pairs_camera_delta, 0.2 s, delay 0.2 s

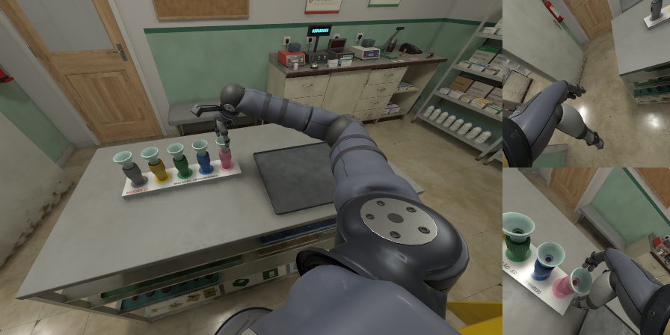R -109 -115 683, -1 71 70, -43 -64 64, 63, tips 14 3 125, 24 81 126, 7 81 125, -10 42 59, -22 40 54. L -579 330 69, 0 71 70, 65 53 -54, 96, tips 15 12 123, 21 -106 124, 4 -106 125, -13 -107 122, -28 -104 102. Base. Head -41 45. Camera 578, 0 -71 -70

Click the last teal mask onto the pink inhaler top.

R: position x=+19 y=+24 z=-30 rotation rx=+0.2 ry=+0.2 rz=-0.2 grip=+16 thumb thumb_x=+1 thumb_y=-4 thumb_z=+0 index index_x=+0 index_y=+12 index_z=+0 middle middle_x=+0 middle_y=+12 middle_z=+0 ring ring_x=+0 ring_y=-2 ring_z=+4 little little_x=+1 little_y=-1 little_z=+4 | L: position x=+0 y=+0 z=+0
